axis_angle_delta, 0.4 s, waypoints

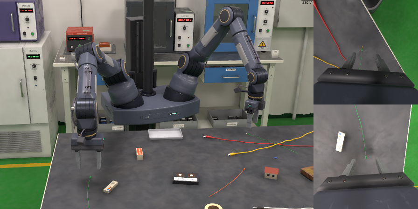R 587 -452 59, 0 0 -100, -35 -94 0, 60. L 458 330 57, 0 0 -100, -56 83 0, 60. Base. Camera 1890 -707 829, -86 34 -37, 36 93 2

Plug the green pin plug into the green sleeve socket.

right position: 0.0 0.0 -0.6; rotation: 0.11 -0.42 -0.90 0.2
left position: 0.0 0.0 -0.4; rotation: -0.70 -0.63 0.34 0.1
base: 0.0 0.0 0.0
